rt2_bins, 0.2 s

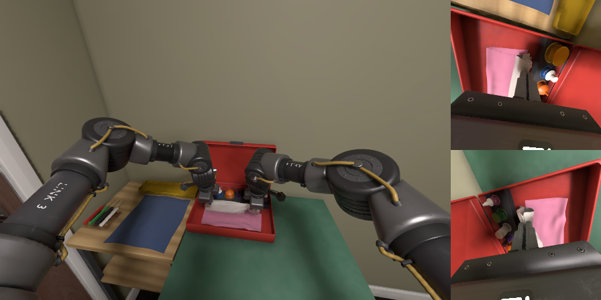R 683 16 86, 38 3 -92, -92 -7 -38, 3. L 671 207 87, 38 2 -92, 92 7 38, 2. Base. Camera 139 20 610, 87 20 -45, 22 -98 0

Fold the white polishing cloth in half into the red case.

0 112 127 114 128 130 128 241 113 126 114 129 131 128 255 128 128 128
